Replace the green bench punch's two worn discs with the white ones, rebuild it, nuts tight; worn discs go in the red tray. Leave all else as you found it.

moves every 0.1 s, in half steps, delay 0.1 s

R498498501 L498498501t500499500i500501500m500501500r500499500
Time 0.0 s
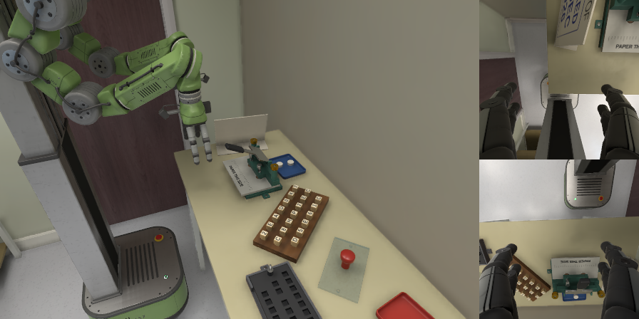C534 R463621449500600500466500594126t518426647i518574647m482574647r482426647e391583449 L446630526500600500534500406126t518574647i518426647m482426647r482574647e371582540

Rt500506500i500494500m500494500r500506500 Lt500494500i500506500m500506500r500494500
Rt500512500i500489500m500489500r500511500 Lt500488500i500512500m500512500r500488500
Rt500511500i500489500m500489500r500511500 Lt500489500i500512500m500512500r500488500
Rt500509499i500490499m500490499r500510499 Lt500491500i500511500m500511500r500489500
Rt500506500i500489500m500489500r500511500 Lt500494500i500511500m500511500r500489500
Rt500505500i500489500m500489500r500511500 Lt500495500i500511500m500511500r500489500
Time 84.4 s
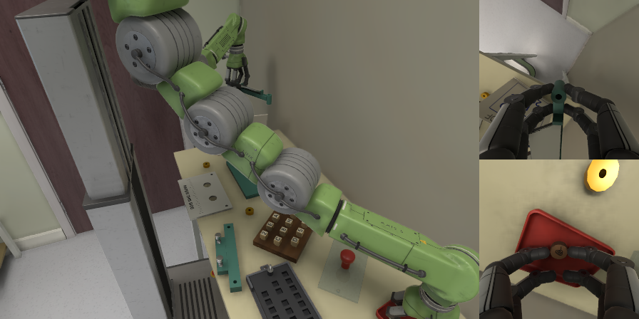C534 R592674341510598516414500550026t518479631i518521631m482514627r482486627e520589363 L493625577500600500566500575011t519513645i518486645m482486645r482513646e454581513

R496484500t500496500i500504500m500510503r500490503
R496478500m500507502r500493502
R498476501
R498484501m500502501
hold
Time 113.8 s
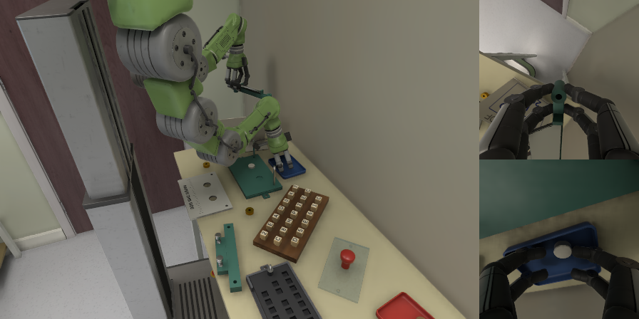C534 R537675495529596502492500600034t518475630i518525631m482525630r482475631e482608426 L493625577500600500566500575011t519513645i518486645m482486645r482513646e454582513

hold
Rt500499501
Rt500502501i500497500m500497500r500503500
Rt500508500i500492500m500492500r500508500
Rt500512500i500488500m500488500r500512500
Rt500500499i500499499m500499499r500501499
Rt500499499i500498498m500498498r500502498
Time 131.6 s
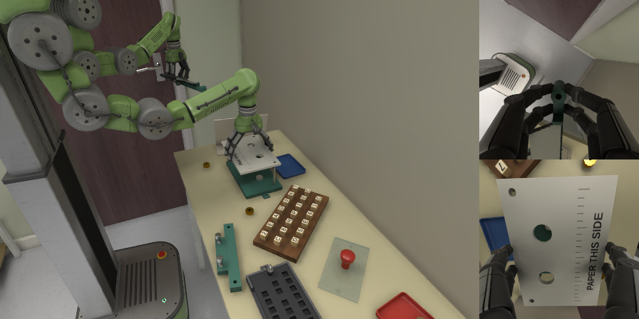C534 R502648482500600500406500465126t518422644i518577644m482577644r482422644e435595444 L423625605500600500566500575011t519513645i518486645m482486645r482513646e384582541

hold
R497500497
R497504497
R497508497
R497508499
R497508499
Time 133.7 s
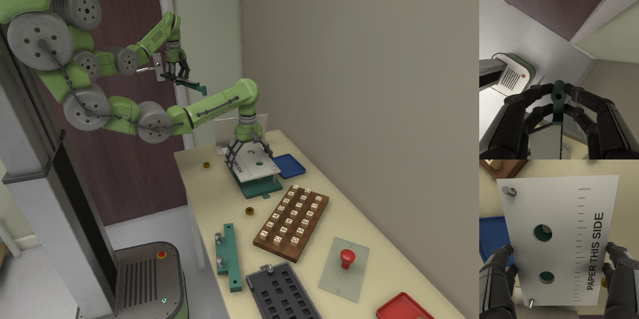C534 R502656482500600500406501465126t518423645i518578644m482578644r482423645e434597443 L423625605500600500566500575011t519513645i518486645m482486645r482513646e384582541

hold
R497510497
R497524497 Lt498472485i501542473m501545463r501454462
R497532497 Li501542473m501545463r501454462
R499532498 Li501542473m501546463r501454462
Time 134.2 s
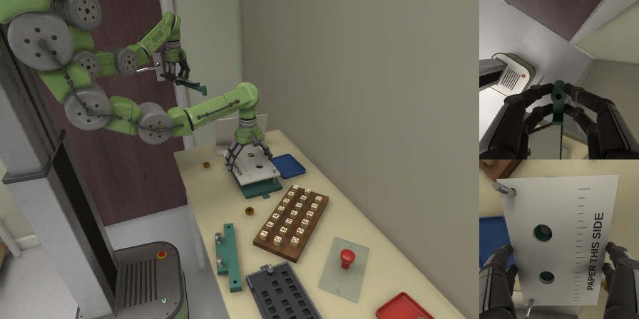C534 R502661482500600500406500465126t518423645i518578644m482578644r482423645e434598443 L423625605500600500566500575011t518513645i518486645m482486645r482513645e384582541

R499534498
R499532498
R499526496
R497518497
R499512498
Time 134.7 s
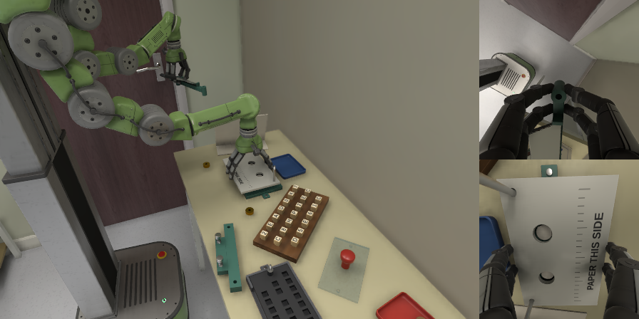C534 R502669482500600500406500465126t518423645i518578644m482578644r482423645e435599443 L423625605500600500566500575011t518513645i518486645m482486645r482513646e384582541

R499510498
R499504498
Ri500469508r500530507
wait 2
R497500497t500511504i500483506m500483506r500516506
Rt500501501i500498501m500498501r500501501
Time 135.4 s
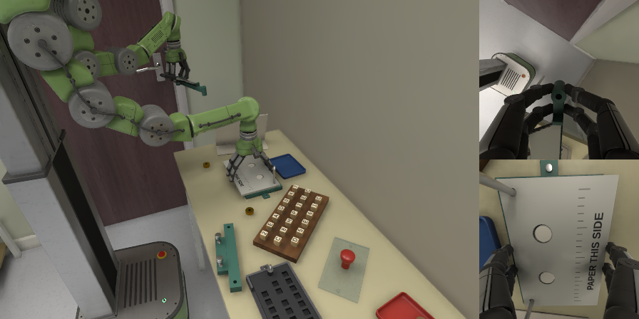C534 R502671482500600501406501465126t518423645i518578644m482578644r482423645e435600443 L423625605500600500566500575011t518513645i518486645m482486645r482513646e384582541

Rt500499499i500501499m500501499r500499499
Rt500499499i500502499m500502499r500499499
R499496498t500499499i500502499m500502499r500499499
R499490498t500498499i500502499m500502499r500498499
R499482496t500494496i500506496m500505496r500495497
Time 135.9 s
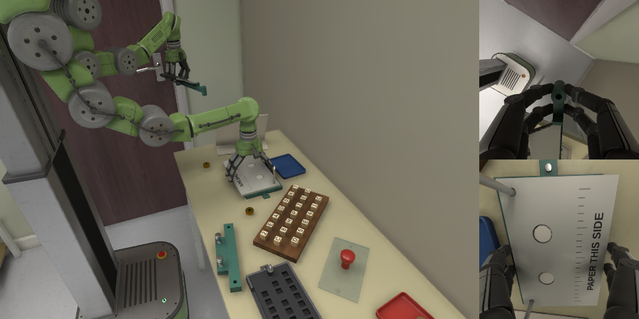C534 R502671482500600501406501465126t518420643i518581643m482581643r482420643e435600443 L423625605500600500566500575011t518513645i518486645m482486645r482513646e384582541

R497476497
R499468498t500497498i500503498m500503498
R499466498
R499478498 Lt500471484i501542473
R497492497
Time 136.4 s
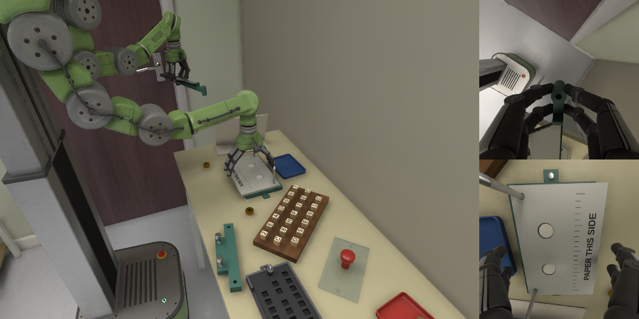C534 R502664482501600501406501465126t518415640i518585640m482585640r482415641e435599443 L423625605500600500566500575011t518513645i518486645m482486645r482513646e384582541

hold
hold
R499478498t500505503i500497502m500497502r500504503
R499454498t500510506i500492505m500492505r500510506
R498434494t500513506i500488507m500488507r500514506
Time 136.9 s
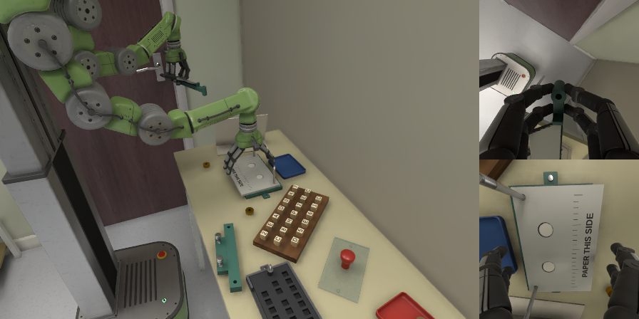C534 R502660482500600501406501465126t518418642i518584641m482584641r482417642e435598443 L423625605500600500566500575011t519513645i518486645m482486645r482513646e384582541

R497428486500502500500t500510504i500488505m500488505r500515504
R495438459500504500500t500507502i500488503m500488503r500512502
R491456431500506500500t500503500i500489501m500489501r500511500
R488478406498506501500t500503500i500488500m500488500r500511500
R489494391499506503500t500504500i500489500m500489500r500510500
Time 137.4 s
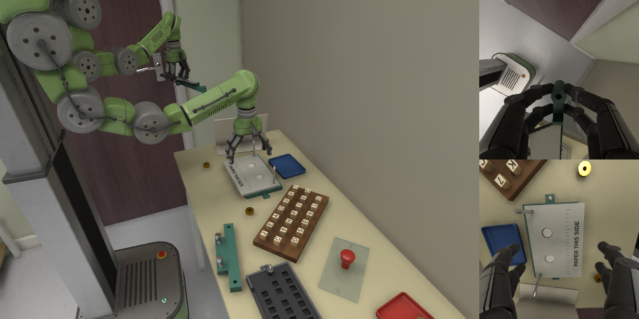C534 R501646472501600501405502468118t518431647i518565647m482565647r482438647e431597437 L423625606500600500566500575011t519513645i518486645m482486645r482513646e384582541

R487502385499508503500t500509500i500489500m500489500r500511500
R484504384500508500500t500510500i500489500m500489500r500511500
R483506385500508500500t500510500i500489500m500489500r500504500
R479506386498508501500t500509500i500496500m500496500r500504500
R478506389498508501500t500509500i500496500m500496500r500503500
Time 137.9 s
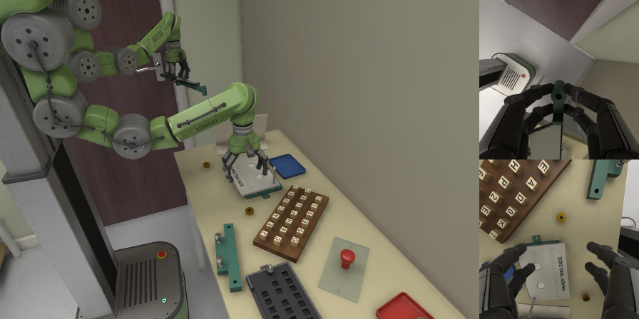C534 R499646445501600501403501474091t518443647i518550647m482549647r482451647e424600427 L423625605500600500566500575011t519513645i518486645m482486645r482513646e384582541

R475504388498506501500t500509500
R471504389498506501500t500501500i500491500m500491500r500507500
R469506390499508503500i500499500m500499500r500501500
R468506390498508501500t500499500i500499500m500500499
R468508392498508501500t500504500i500503500m500503500
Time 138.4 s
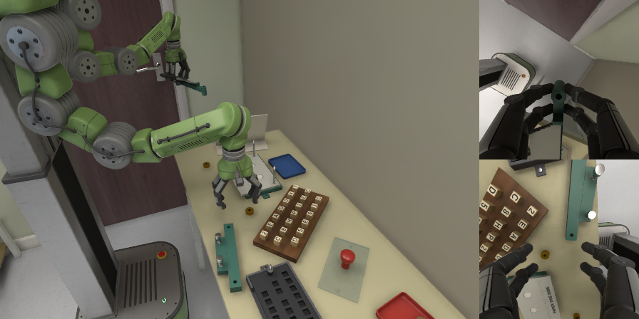C534 R491648413500600501402501481077t518450647i518543647m482543647r482456647e415601418 L423625605500600500566500575011t519513645i518486645m482486645r482513646e384582541

R468516399498506501500m500502500
R472526412498506501500
R479534439498506501500
R490536467
R495528487
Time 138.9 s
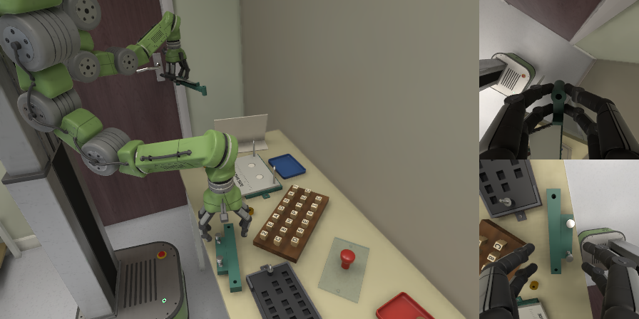C534 R485653392500600501401500487075t518454647i518545647m482545647r482455647e412602414 L423625605500600500566500575011t519513645i518486645m482486645r482513646e384582541

R497518497
hold
hold
hold
R499500498
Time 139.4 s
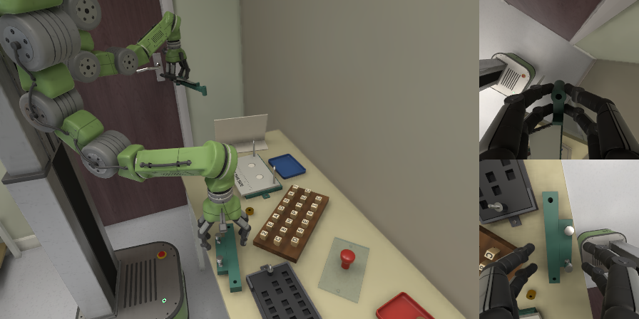C534 R485657390500600500401500487075t518454647i518545647m482545647r482455647e412604414 L423625605500600500566500575011t519513645i518486645m482486645r482513646e384582541

hold
hold
R499516498 L497496499
R499534498
R497548499
R499550498
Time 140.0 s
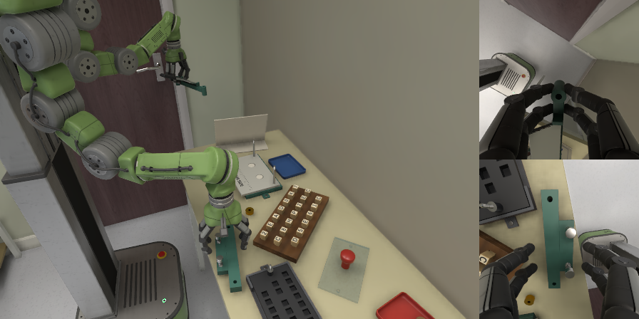C534 R485664390500600500401500487075t518454647i518545647m482545647r482455647e412606414 L423625605500600500566500575011t519513645i518486645m482486645r482513646e384582541

R499542498
R497530499
R497522499
R497516499
hold
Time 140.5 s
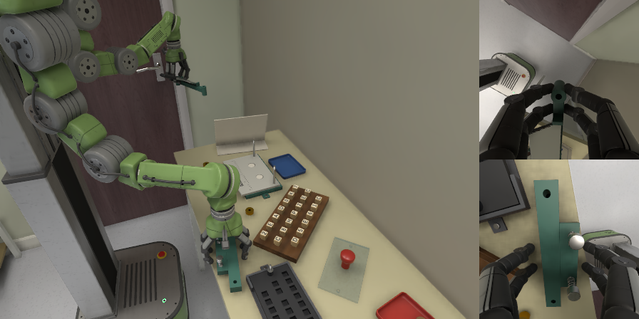C534 R485672390500600500401500487075t518454647i518545647m482545647r482455647e412608414 L423625605500600500566500575011t519513645i518486645m482486645r482513646e384582541

hold
hold
Rt500505500i500495500m500495500r500505500
Rt500510500i500489500m500489500r500511500
Rt500511500i500488500m500488500r500511500
Rt500511500i500488500m500488500r500512500
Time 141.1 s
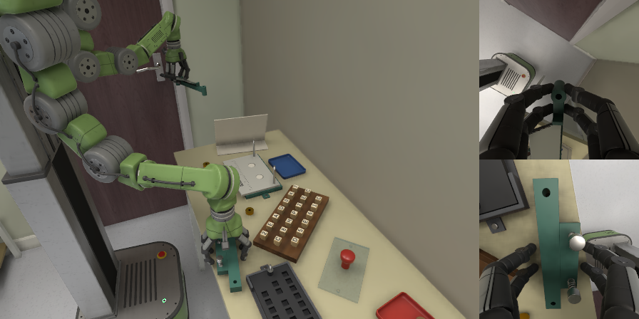C534 R485672390500600500401500487066t518459647i518541647m482541647r482459647e412608414 L423625605500600500566500575011t519513645i518486645m482486645r482513646e384582541

Rt500508498i500488498m500488498r500512498
Rt500521493i500469490m500470490r500531490
Rt500534487i500453479m500453479r500547479
Rt500536486i500451476m500451476r500549476
Rt500535486
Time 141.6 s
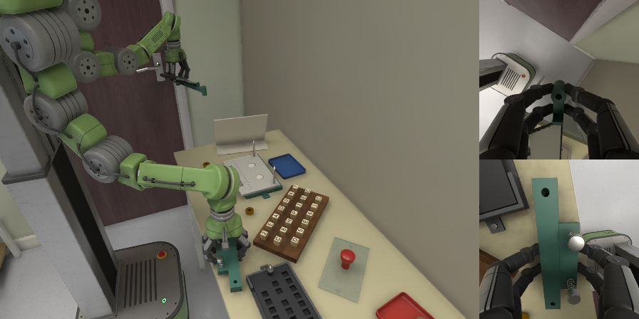C534 R485673390500600500401500487051t518467646i518534646m482534646r482467646e412608414 L423625605500600500566500575011t519513645i518486645m482486645r482513646e384582541

hold
hold
Rr500548477
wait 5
R498496501
hold
hold
hold
R497486499 Li501542472m501545463r501454463
R497476499
R499460498
R498448501
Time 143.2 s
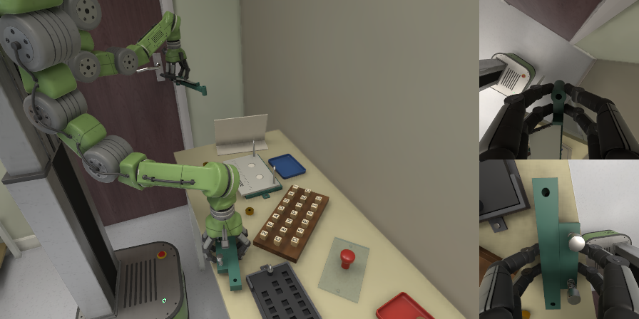C534 R485670390500600500401500487051t518467646i518534646m482534646r482467646e411607415 L423625605500600500566500575011t519513645i518486645m482486645r482513646e384582541

R501428508
R507422523500498500500
R515432552500496500500
R521450580501494502500
R527464595501492502500
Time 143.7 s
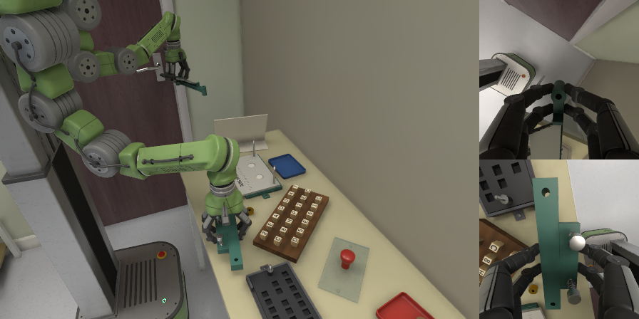C534 R486654396500600500401500486051t518467646i518534646m482534646r482467646e412603415 L423625605500600500566500575011t519513645i518486645m482486645r482513646e384582541

R530474598500492500500
R529480600502494499500
R527478601502494499500
R527478601502492499500
R529478600502492499500
